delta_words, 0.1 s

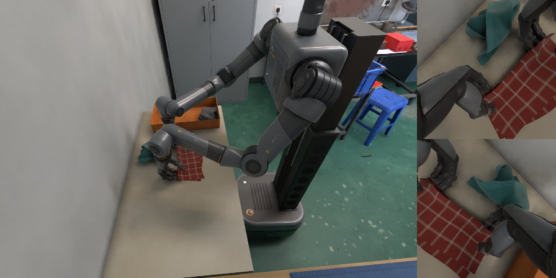R -186 750 720, 57 82 4, -80 57 -21, 34, tips 17 22 124, 26 72 125, 6 72 124, -15 72 121. L -173 751 545, 59 80 5, 80 -59 -5, 33, tips 17 -22 123, 26 -72 124, 6 -70 123, -15 -72 121. Base. Camera 780, -3 71 70, 100 4 0

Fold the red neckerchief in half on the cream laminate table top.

R left 2 tipleft 1t500500500i500501500m500500500r500500500 L left 2 down 1 tipleft 1 open 2t500501500i500500500m500494502r500501499 B500500500
